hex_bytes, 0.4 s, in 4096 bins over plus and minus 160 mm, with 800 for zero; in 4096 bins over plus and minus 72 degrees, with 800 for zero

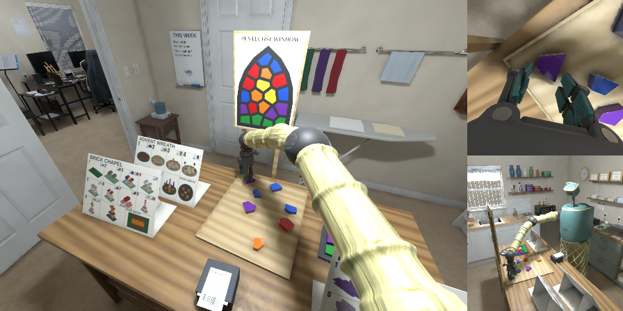R 70 707 866, 0 100 0, 31 0 -95, 55. Base. Head 0 33. Camera 1626, 0 55 83, 100 0 0

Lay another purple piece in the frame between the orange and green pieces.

7EF80A82F800800800826800800800800800
